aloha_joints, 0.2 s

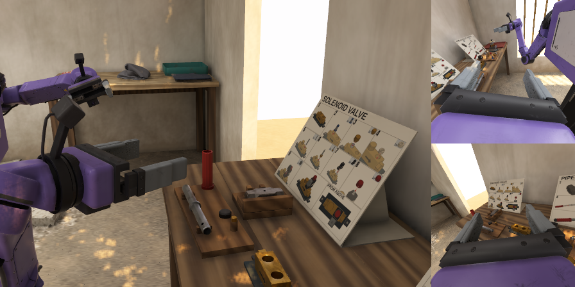R joints 22 8 -123 129 31 129 -79, 430 -414 1130, 86 50 -7, 50 -87 -2, 94. L joints 147 113 34 137 133 66 -108, 346 165 1101, 8 -99 -7, -95 -5 -32, 94. Torso joints 728. Base. Camera 361 -938 1329, 28 91 -32, 96 -29 0
[2.566, 1.980, 0.597, 2.382, 2.329, 1.151, -1.879, 1.00, 0.377, 0.148, -2.144, 2.246, 0.541, 2.252, -1.382, 1.00, 0.728, 0.000, 0.000, 0.000]

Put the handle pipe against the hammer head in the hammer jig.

[2.570, 1.975, 0.593, 2.384, 2.332, 1.145, -1.877, 1.00, 0.377, 0.149, -2.142, 2.242, 0.543, 2.253, -1.384, 1.00, 0.728, 0.053, -0.003, -0.106]
